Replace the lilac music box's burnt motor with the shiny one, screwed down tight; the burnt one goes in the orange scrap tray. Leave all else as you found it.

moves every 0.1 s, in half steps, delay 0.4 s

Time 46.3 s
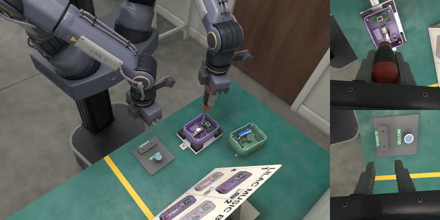C551 R489669363500600501563501423030e429560366 L540656381500600499511499401029e513563447

L498516502500484500500
L499510504500444500500
L499506504500402500500
L499506504500380500500
L499506504502376500500
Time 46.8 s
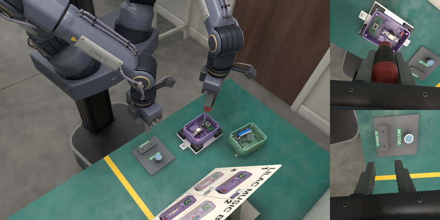C551 R489669363500600501563501423030e429560366 L541659381500600500460500409029e518565448

L497506504500374500500
L497506504500372500500
L497504504500372500500
L496504502500372500500
L496504502500376500500
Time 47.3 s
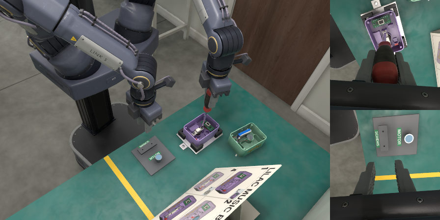C551 R489669363500600501563501423030e429560366 L541660382500600500536500407029e512564444

L496504502500382500500
L498504502500422500500
L498504502500466500500
hold
hold
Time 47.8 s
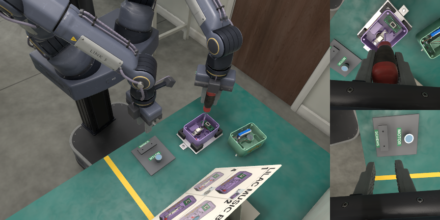C551 R489669363500600501563501423030e429560366 L540660382500600500600500490029e502564439

L498494502500508500500
L500486502500524500500
L500484502500562500500
L500490502500600500500
L500494502500622500500
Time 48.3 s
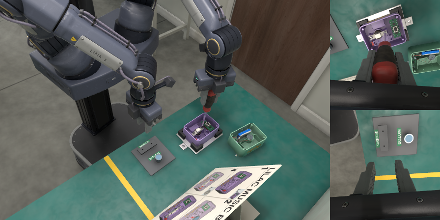C551 R489669363500600501563501423030e429560366 L540660382500600500597500525029e498565438

L502496502500626500500
L502498502498626502500
L500498500498628502500
L500500502500628500500
L500498502500626498500
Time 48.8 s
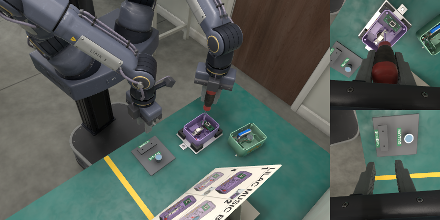C551 R489669363500600501563501423030e429560366 L540658382500600500593500463029e503563441

L498498502500626500500
L498498500500626500500
L498500500500626500500
L498498500500626500500
L498498502500626500500
